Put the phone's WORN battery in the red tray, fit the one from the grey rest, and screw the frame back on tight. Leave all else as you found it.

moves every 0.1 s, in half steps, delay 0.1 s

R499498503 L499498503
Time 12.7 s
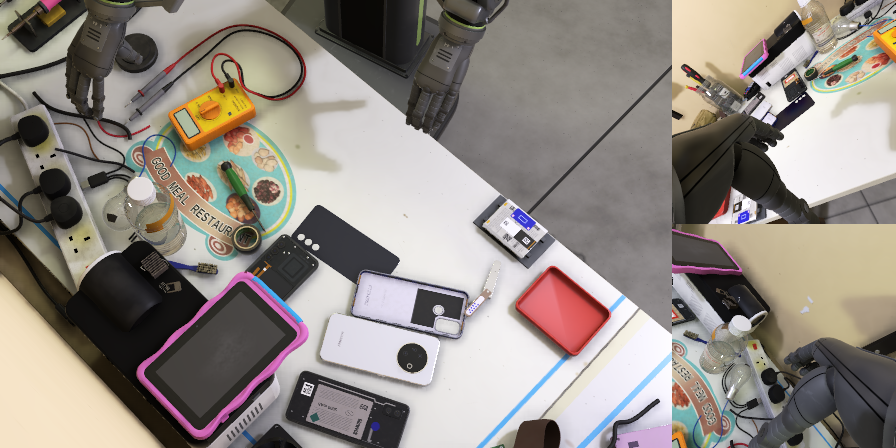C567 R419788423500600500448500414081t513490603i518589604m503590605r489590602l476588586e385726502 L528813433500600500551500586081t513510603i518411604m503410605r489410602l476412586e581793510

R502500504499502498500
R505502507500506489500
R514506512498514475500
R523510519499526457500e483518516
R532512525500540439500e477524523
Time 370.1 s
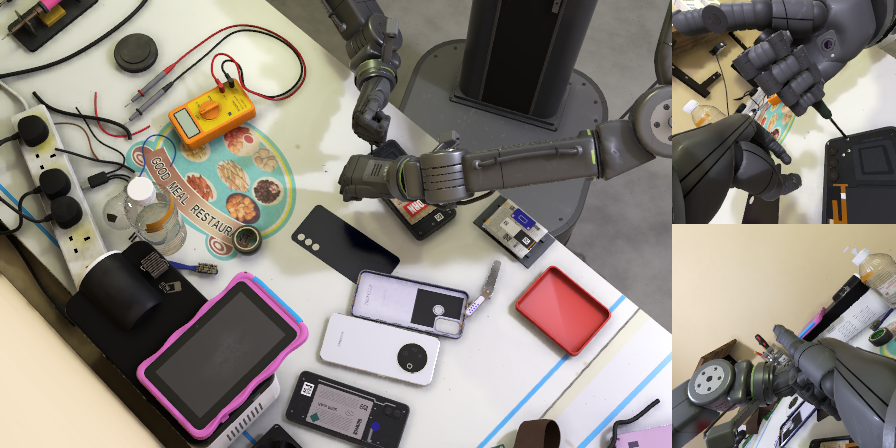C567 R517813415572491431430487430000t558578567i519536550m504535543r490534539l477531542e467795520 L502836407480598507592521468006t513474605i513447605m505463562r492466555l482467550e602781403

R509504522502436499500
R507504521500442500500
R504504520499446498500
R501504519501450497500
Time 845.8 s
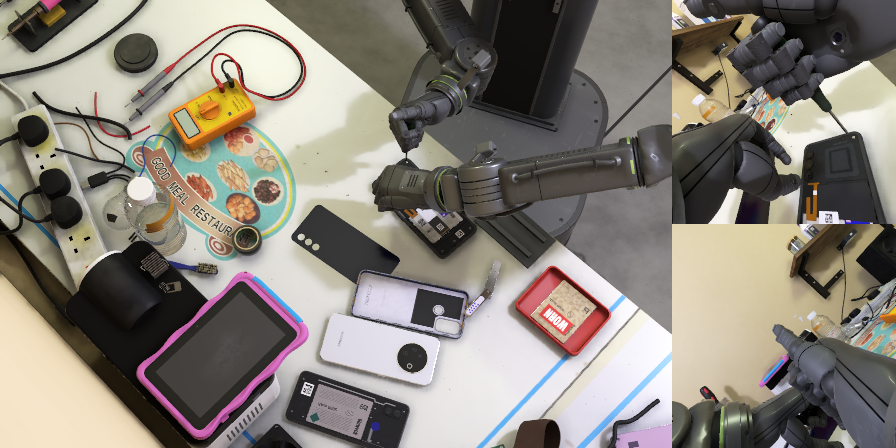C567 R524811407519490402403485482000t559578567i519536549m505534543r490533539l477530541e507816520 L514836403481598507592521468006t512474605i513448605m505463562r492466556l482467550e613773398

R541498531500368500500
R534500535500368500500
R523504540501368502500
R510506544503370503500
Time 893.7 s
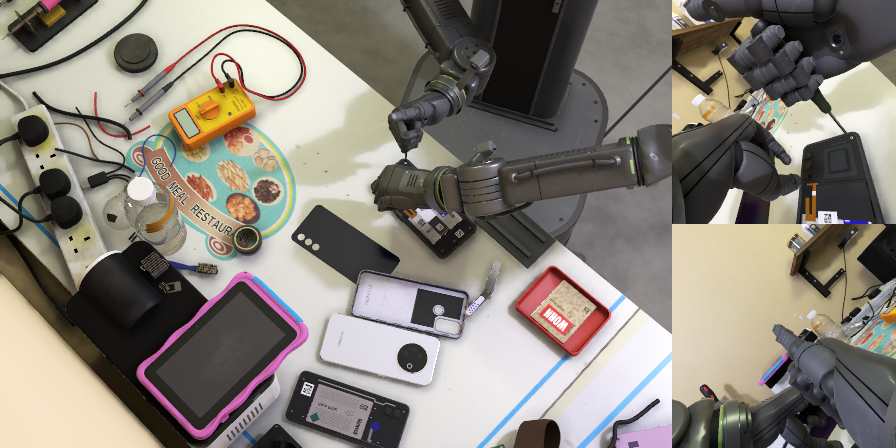C567 R523812407517491402402485485000t559578567i519536549m505534543r490533539l477530541e505815521 L514836403481598507592521468006t512474605i513448605m505463562r492466556l482467550e613773398

R532500525499392503500
R527504528501398502500
R514508522503428501500
R505508513
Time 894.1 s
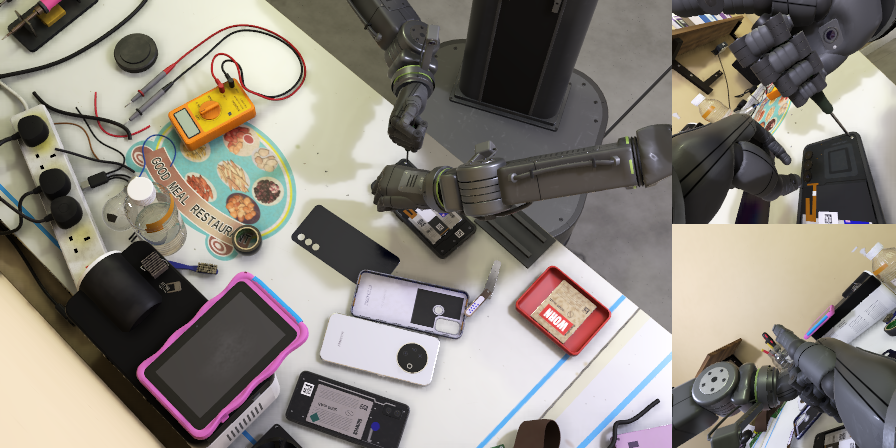C567 R530812412570490429429484432000t559578567i519536549m505534543r490533539l477530541e477804518 L514836402481598507592521468006t512474605i513448605m505463562r492466556l482467550e613773398

R502506506503486501500
R503504503
R501504502
R501504502
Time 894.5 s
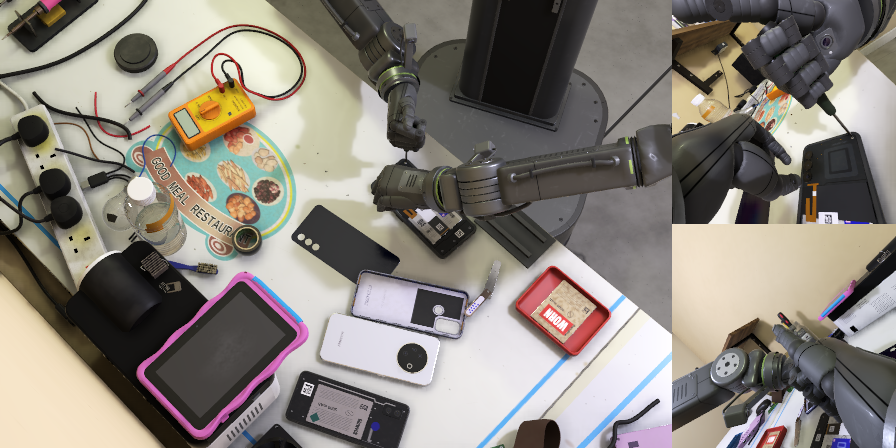C567 R531813413577491437436485425000t559578567i519536549m505534543r490533539l477530541e474802517 L514836403481598507592521468006t512474605i513448605m505463562r492466556l482467550e613773398

hold
hold
R503496501
R503494501
R501492502
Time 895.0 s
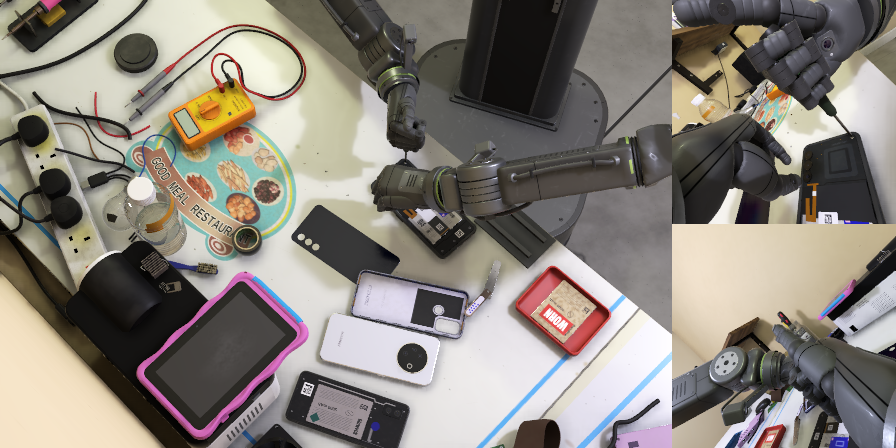C567 R531813413577491437436485425000t559578567i519536549m505534543r490533539l477530541e474802517 L514836402481598507592521468006t512474605i513448605m505463562r492466556l482467550e613773398

hold
hold
R502496499
R502498499
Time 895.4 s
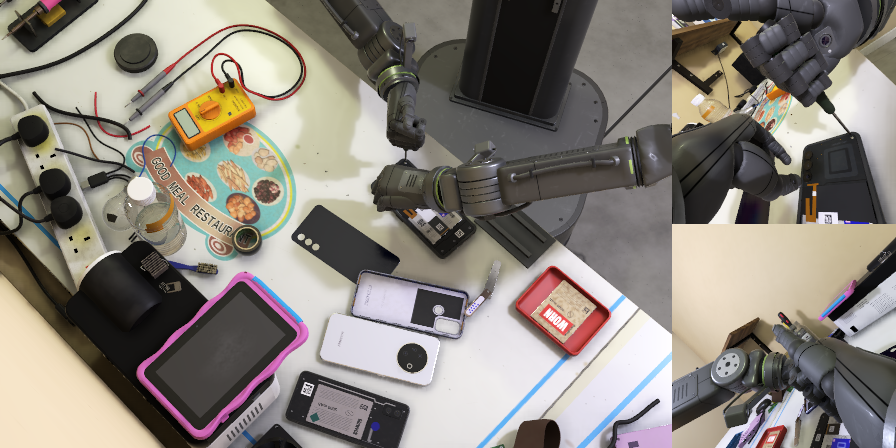C567 R531813413577491437436485425000t559578567i519536549m505534543r490533539l477530541e474802517 L514836403481598507592521468006t512474605i513448605m505463562r492466556l482467550e613773398

R503500501
R503504501
R503504501
R503504501
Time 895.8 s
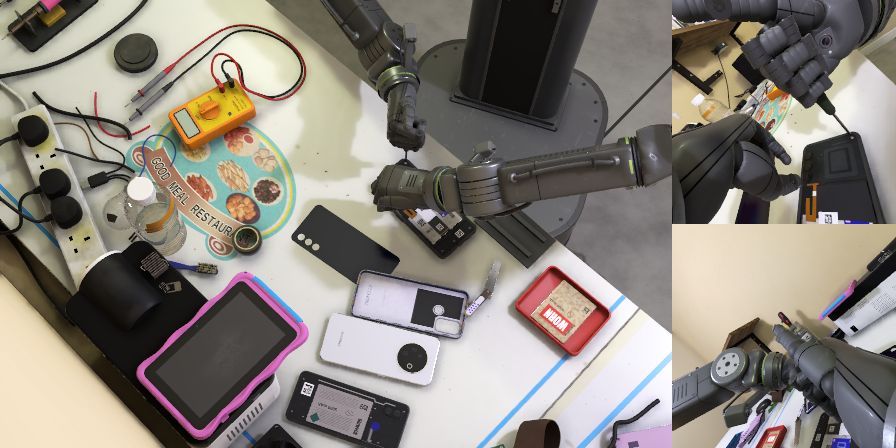C567 R531813413577491437436485425000t559578567i519536549m505534543r490533539l477530541e474802517 L514836402481598507592521468006t512474605i513448605m505463562r492466556l482467550e613773398

R501504502
hold
hold
hold
R501504502
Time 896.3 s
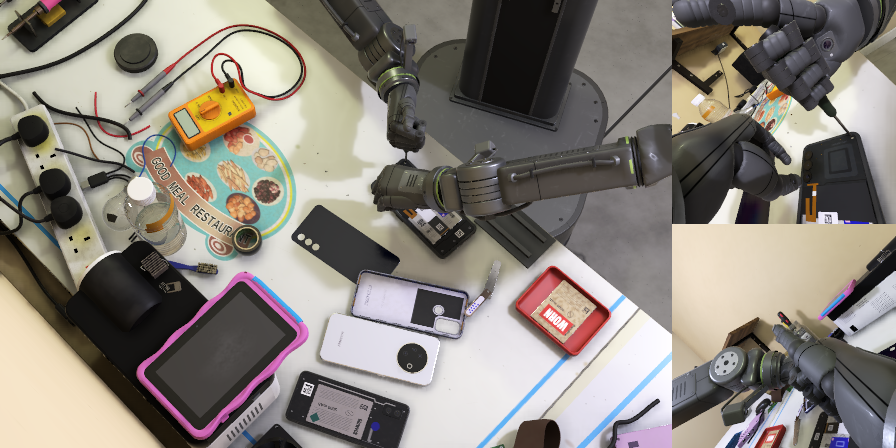C567 R531814413577491437436485425000t559578567i519536549m505534543r490533539l477530541e474802517 L514836402481598507592521468006t512474605i513448605m505463562r492466556l482467550e613773398

R499508503500502500500
R498508501500510500500
R497508497500518500500
R495508493499528498500
R492506492499536498500
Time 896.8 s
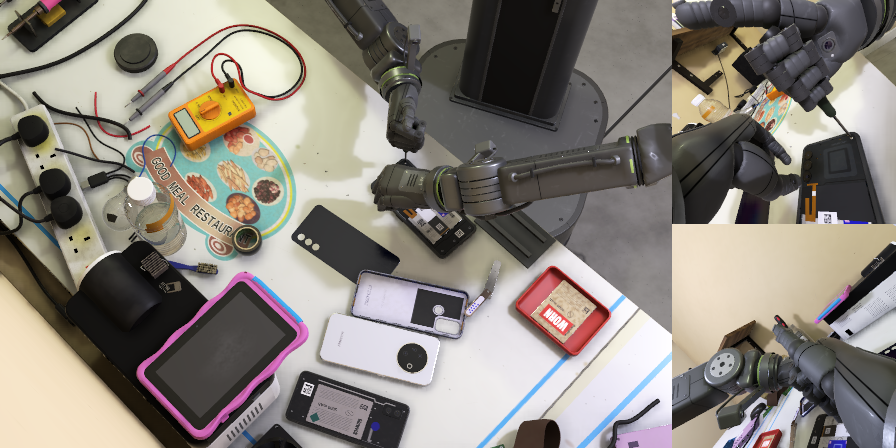C567 R530814412571492430430484430000t559578567i519536549m505534543r490533539l477530541e478804519 L514836403481598507592521468006t512474605i513448605m505463562r492466556l482467550e613773398

R490506491499544498500
R490506491499546498500e577536513
R488506492499548498500
R486506493498548496500
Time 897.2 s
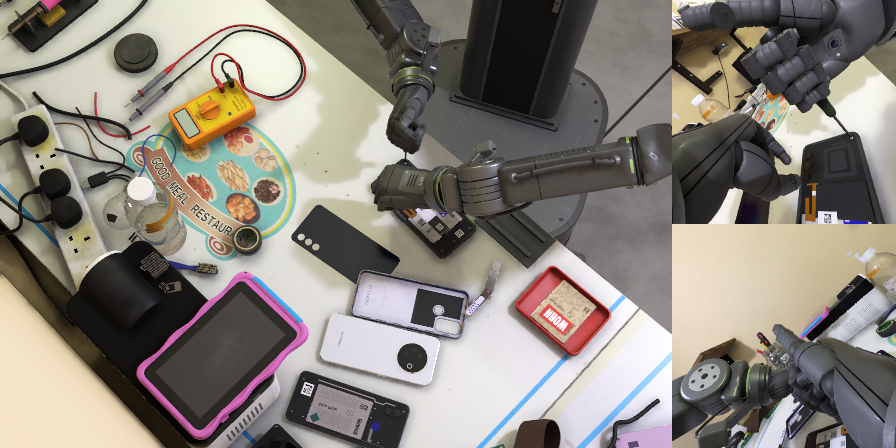C567 R528814410551493414415484450000t559578567i519536549m505534543r490533539l477530541e491810522 L514836403481598507592521468006t512474605i513448605m505463562r492466556l482467550e613773398

R487506495498548496500
R486506497497548499500
R486506497497546499500
R486506497497546499500
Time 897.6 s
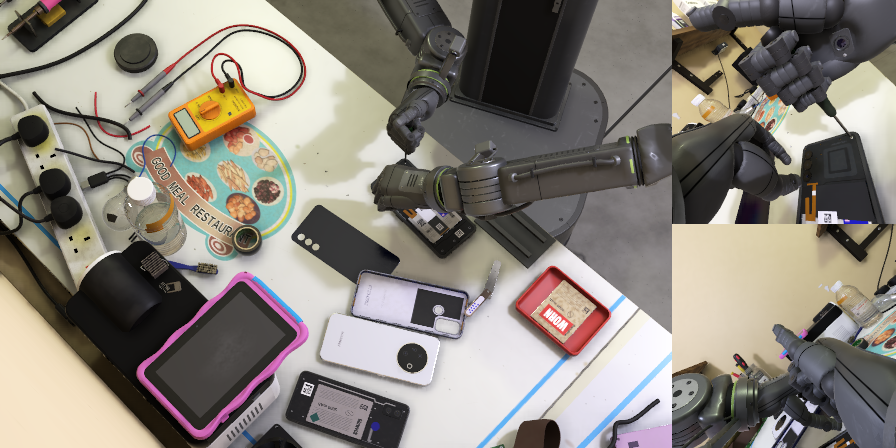C567 R525814408526492404404484475000t559578567i519536549m505534543r490533539l477530541e505815522 L514836403481598507592521468006t512474605i513448605m505463562r492466556l482467550e612773398

R486506497499548498500
R485506500499548498500
R485506500497548499500
R483506501497546499500
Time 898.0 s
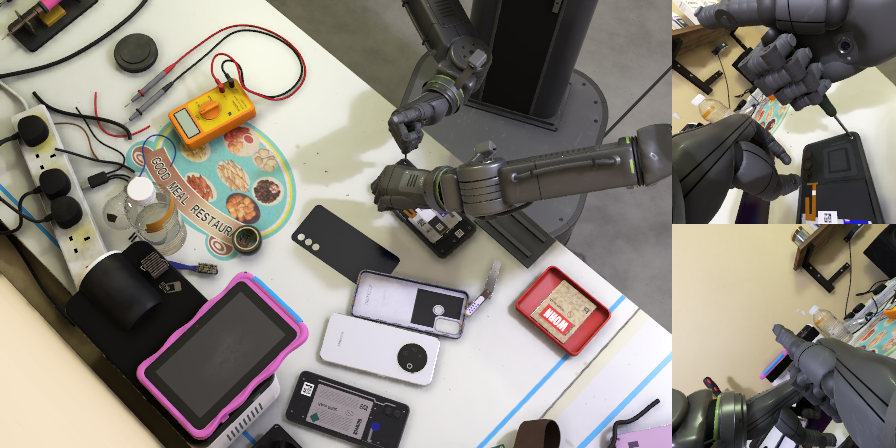C567 R521814407499493400401484502000t559578567i519536549m505534544r490533539l477530541e518817518 L514836403481598507592521468006t512474605i513448605m505463562r492466556l482467550e612773398

R484506503497546499500
R484506504497546499500e556504457
R487506505497542499500e537504454
R489506505497536499500e516504456
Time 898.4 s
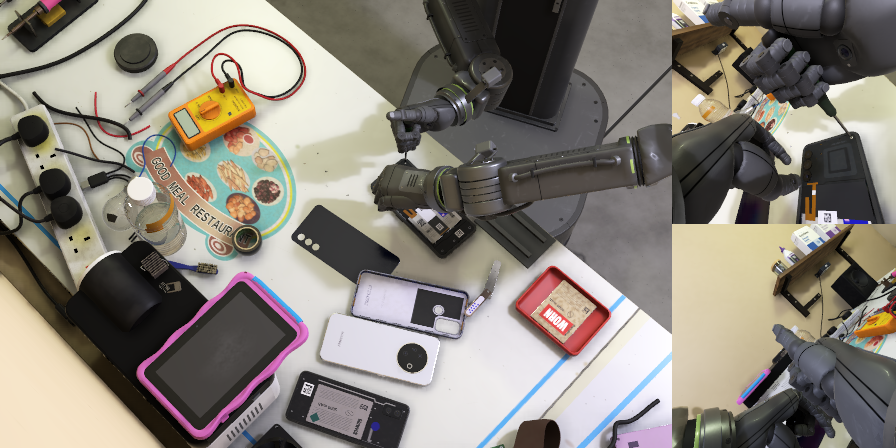C567 R518814407473493404405484528000t559578567i519536549m505534544r490533539l477530541e528818512 L514836403481598507592521468006t512474605i513448605m505463562r492466556l482467550e612773398

Re504502468
R495506504497512499500
hold
hold
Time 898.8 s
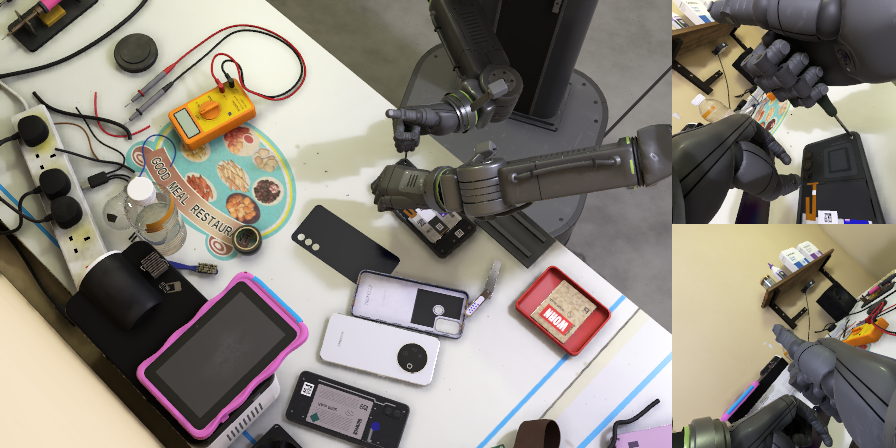C567 R516814407464493407408484537000t559578567i519536549m505534543r490533539l477530541e529818508 L514836402481598507592521468006t512474605i513448605m505463562r492466556l482467550e613773398

hold
R501500502
R500494500
R500490500
R501488502
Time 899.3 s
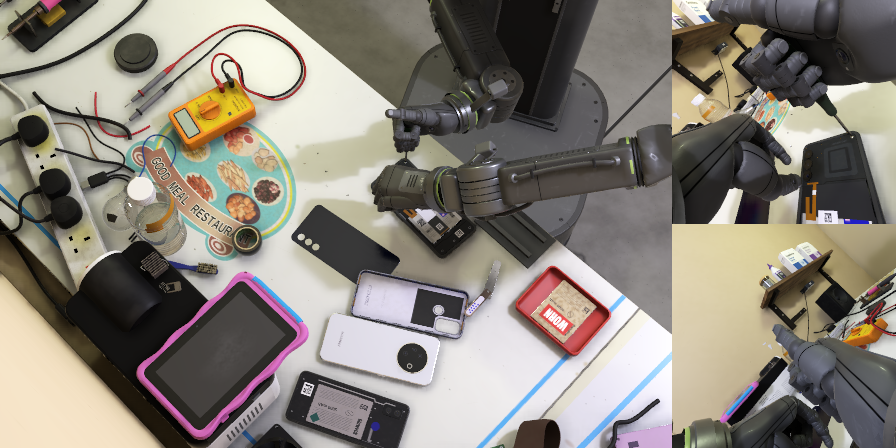C567 R516813407464492407408485537000t559578567i519536549m505534543r490533539l477530541e529818508 L514836402481598507592521468006t512474605i513448605m505463562r492466556l482467550e613773398

R501490502498500501500
hold
hold
R499498503
hold
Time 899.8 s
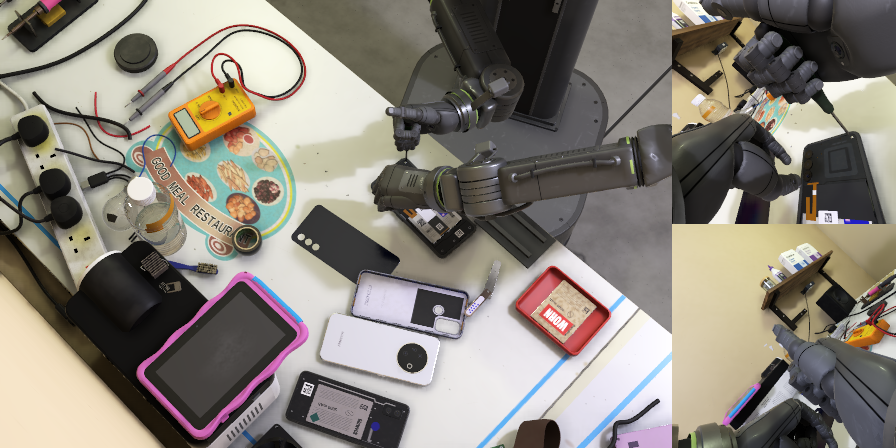C567 R516812407464491407409485537000t559578567i519536549m505534543r490533539l477530541e529818508 L514836402481598507592521468006t512474605i513448605m505463562r492466556l482467550e613773398

hold
R487496501 L464500498498492501500
R475492497500492500500e487502510 L427500492498484501500e431494507
R459492495500468500500 L398498489500478500500e404492514
R452496494500440500500e403494563 L391498487500478500500e397494524
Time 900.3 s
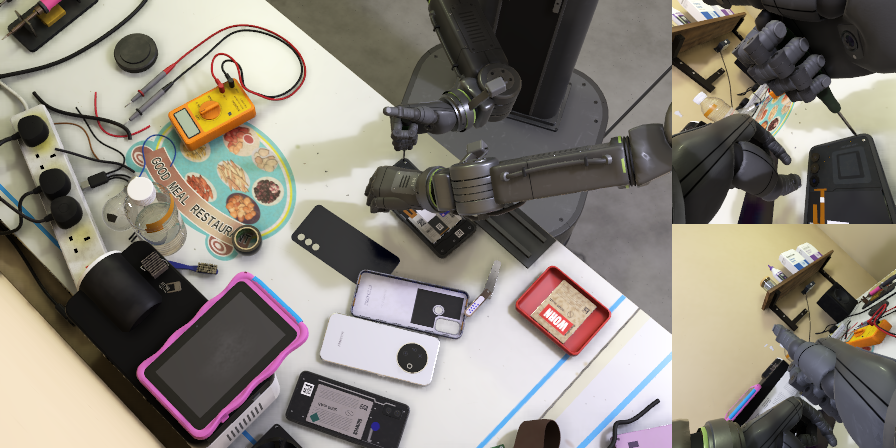C567 R514811407466492406408485535000t559578567i519536549m505534543r490533539l477530541e526818510 L507836401480598506594521472006t512474605i513448605m505463562r492466556l482467550e603773399

R451498497500420500500e362482573 L390498490500476500500e395498533
R452498500500412500500e334464565 L396496490498478501500e399504543
R452498505500410500500e313444550 L428498493498484501500
R452498505498410501500e302422529 L462498497
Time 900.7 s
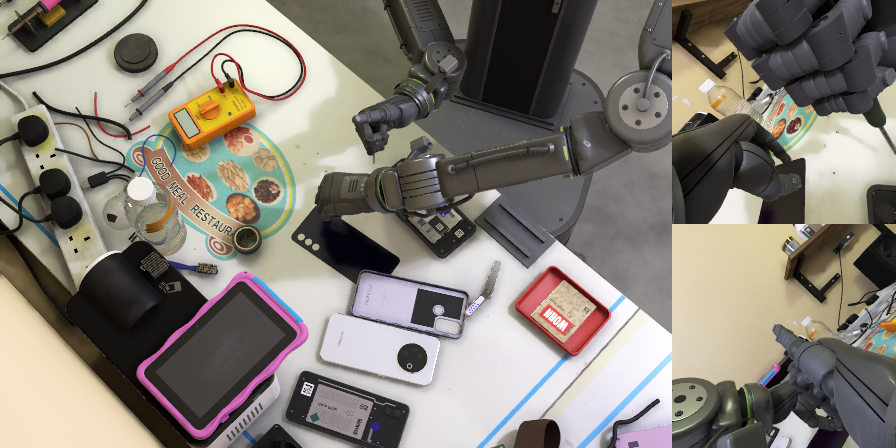C567 R507811406510491401402485491000t559578567i519536549m505534543r490533539l477530541e500814522 L489836399480598504597520485006t512474605i513448605m505463562r492466556l482467550e587773405

R449498508500410500500e298398505
R450500510501416502500e314382480
R456508510503440501500e371406476
R467514505e433446480
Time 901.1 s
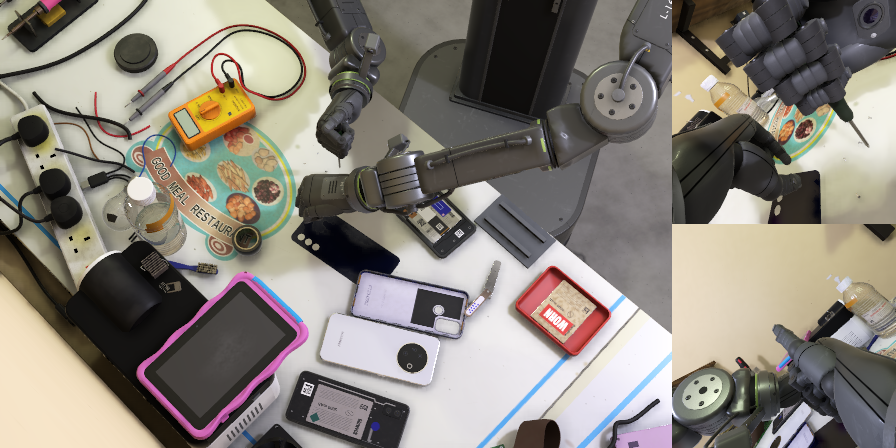C567 R500811407558490419419484444000t559578567i519536549m505534543r490533539l477530541e469796521 L485836399480598503597521487006t512474605i513448605m505463562r492466556l482467550e585773406

R484514503
R496512502 L505498502
hold
hold
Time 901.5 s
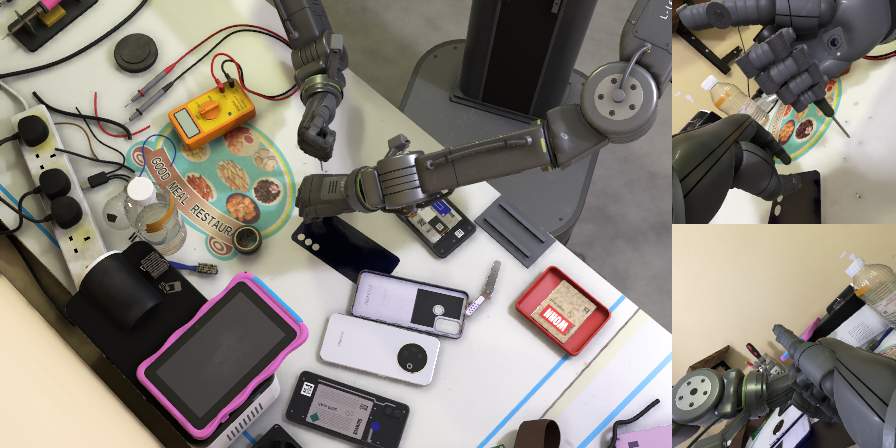C567 R497814408565491424424485437000t559578567i519536549m505534543r490533539l477530541e466794519 L486836399480598503597521487006t512474605i513448605m505463562r492466556l482467550e585773406

hold
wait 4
R504498500
hold
hold
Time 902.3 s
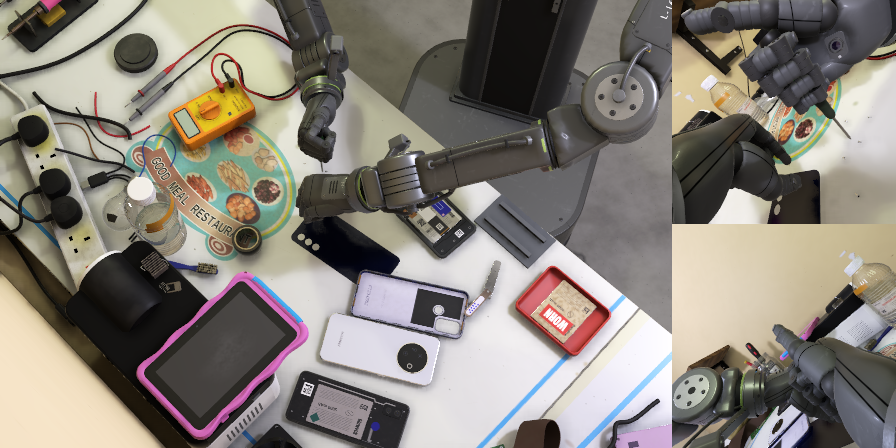C567 R497814408565491424424485437000t559578567i519536549m505534543r490533539l477530541e466794519 L486836399480598503597521487006t512474605i513448605m505463562r492466556l482467550e585773406

hold
R503502503
R502504504
R503504503
R503504503
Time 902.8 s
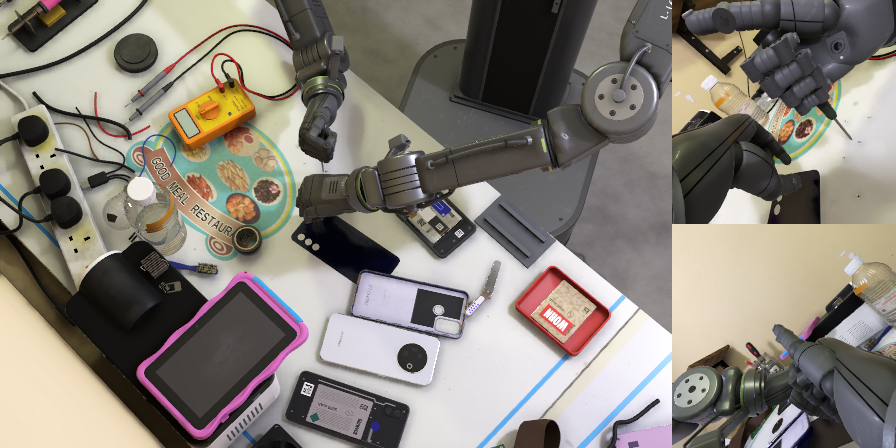C567 R497815408565491424424485437000t559578567i519536549m505534543r490533539l477530541e466794519 L486836399480598503597521487006t512474605i513448605m505463562r492466556l482467550e585773406

R506502504
hold
R506498504
R505498502
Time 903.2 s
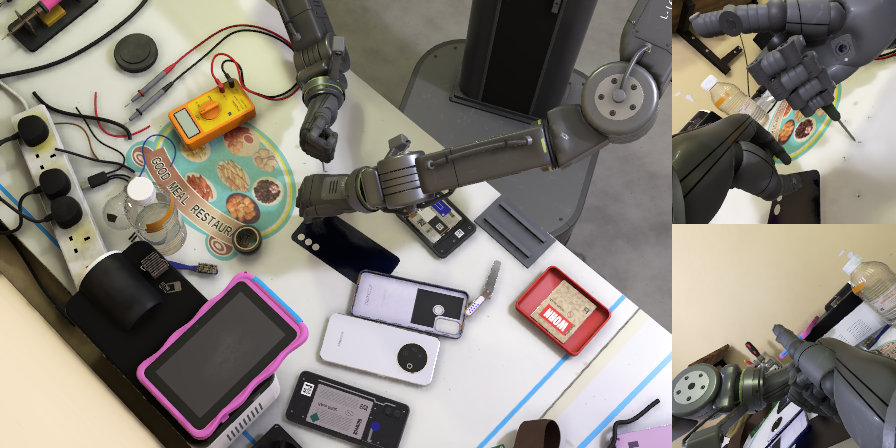C567 R497815408565491424424485437000t559578567i519536549m505534543r490533539l477530541e466795520 L486836399480598503597521487006t512474605i513448605m505463562r492466556l482467550e585773406

hold
hold
R503496501
R503492501
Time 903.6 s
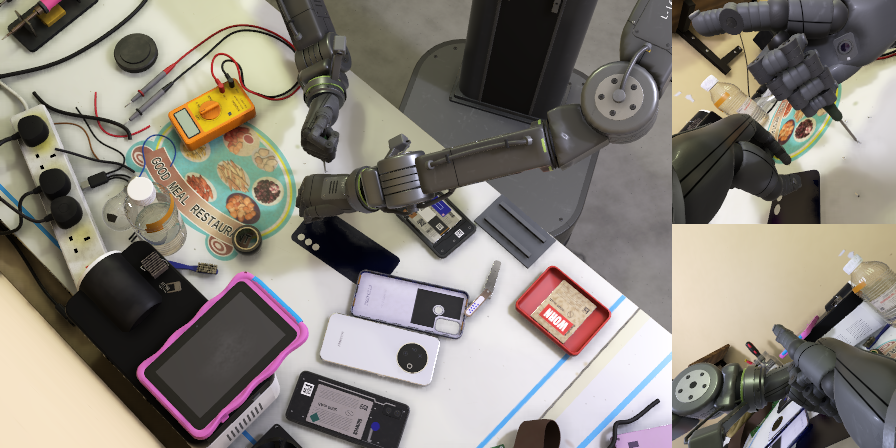C567 R498815408565491424424485437000t559578567i519536549m505534543r490533539l477530541e467795520 L486836399480598503597521487006t512474605i513448605m505463562r492466556l482467550e585773406

R503488501
R503486501
R503484501
R503484501
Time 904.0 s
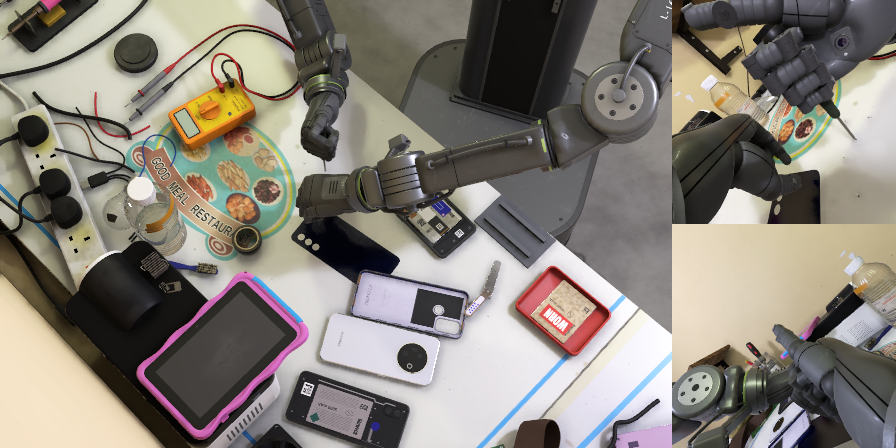C567 R498813408564491424424485437000t559578567i519536549m505534543r490533539l477530541e466794520 L486836399480598503597521487006t512474605i513448605m505463562r492466556l482467550e585773406

R503488501
hold
hold
hold
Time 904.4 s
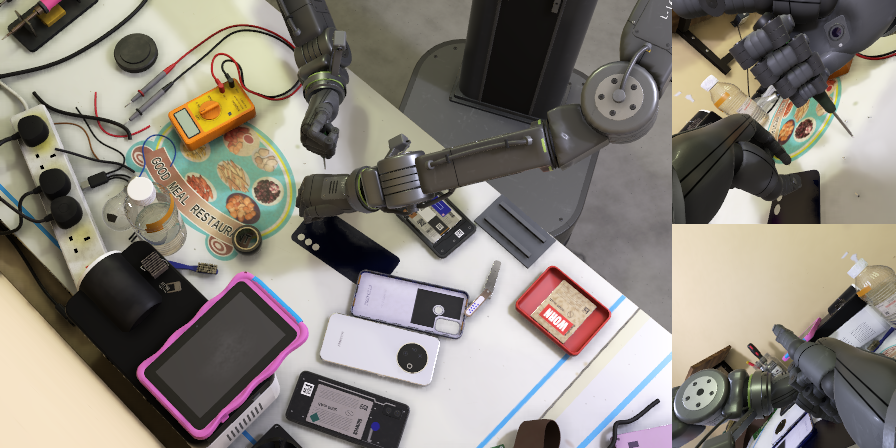C567 R498812408565491424424485437000t559578567i519536549m505534543r490533539l477530541e466794520 L486836399480598503597521487006t512474605i513448605m505463562r492466556l482467550e585773406

hold
hold
hold
R512490502 L534498503500506500500
